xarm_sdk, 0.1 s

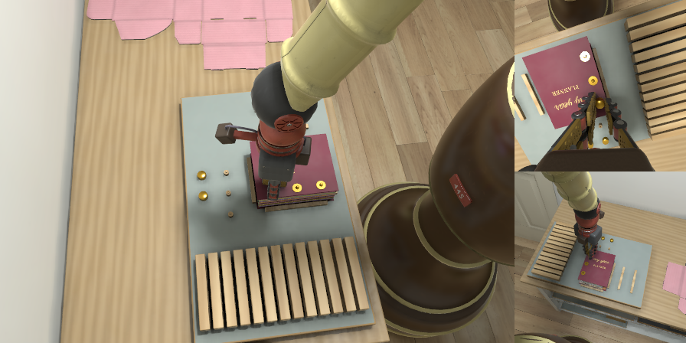R 541 -102 861, 0 0 -100, 42 91 0, 16. Base. Camera 670 167 1555, -14 -40 -91, -95 30 1
arm.set_servo_cartesian([541.4, -102.4, 861.4, 179.9, -0.3, 155.2])
arm.set_gripper_position(106)
base.move(0.0, 0.0, 0.0)

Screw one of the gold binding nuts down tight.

arm.set_servo_cartesian([541.8, -102.1, 861.6, 179.8, -0.3, 154.9])
arm.set_gripper_position(71)
